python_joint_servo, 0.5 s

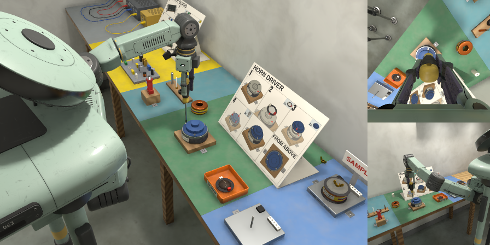R joints -72 117 82 84 64 100 -138, 703 222 237, 0 0 -100, 85 53 0, 31. Torso joints 617. Base. Camera -5 -594 924, 51 60 -62, 76 -65 0
arm.servo_j([-1.259, 2.044, 1.423, 1.474, 1.111, 1.745, -2.416])
arm.gripper.move(0.031)
torso.move(0.617)
base.move(0.000, 0.000, 0.000)

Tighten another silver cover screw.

arm.servo_j([-1.239, 1.965, 1.360, 1.477, 1.187, 1.800, -1.722])
arm.gripper.move(0.000)
